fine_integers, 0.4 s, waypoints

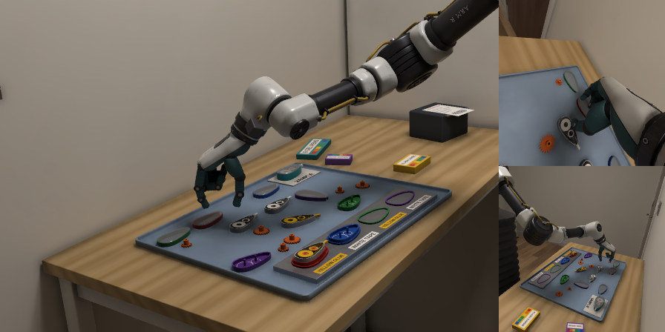R 408 -603 68, 0 0 -100, 72 -69 0, 29, tips 15 16 124, 15 78 126, 6 43 74, -10 41 66, -22 39 59. Base. Camera 1127 418 546, -58 -75 -31, -77 63 -8
40849,-60316,6751,-28888,-12291,-97,2915,1495,1627,12400,1463,7771,12553,623,4314,7417,-1007,4051,6617,-2179,3873,5919,0,0,0

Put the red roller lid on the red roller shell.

41139,-65263,6319,-31166,-4046,34,2934,1505,1557,12408,1461,7803,12555,624,4315,7369,-1009,4050,6629,-2138,3906,5848,4,1,2
